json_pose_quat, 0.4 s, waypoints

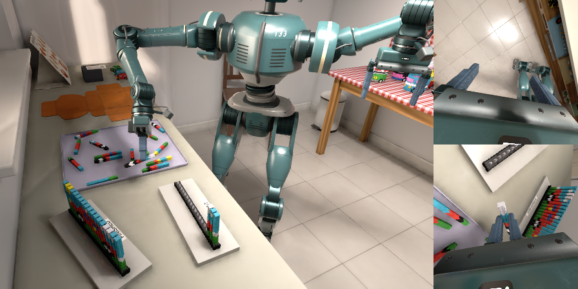R 520 -273 114, 54 24 -81, 72 36 59, 13. L 348 391 361, 0 0 -100, 0 -100 0, 110. Base. Camera 1187 164 628, -82 -24 -51, -31 95 4
{"right": {"position": [0.520, -0.273, 0.114], "rotation": [0.173, 0.503, 0.808, 0.255], "gripper": 0.013}, "left": {"position": [0.348, 0.391, 0.361], "rotation": [0.000, 1.000, 0.000, 0.000], "gripper": 0.110}, "base": [0.000, 0.000, 0.000]}

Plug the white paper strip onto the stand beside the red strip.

{"right": {"position": [0.541, -0.186, 0.127], "rotation": [0.087, 0.639, 0.657, 0.390], "gripper": 0.008}}
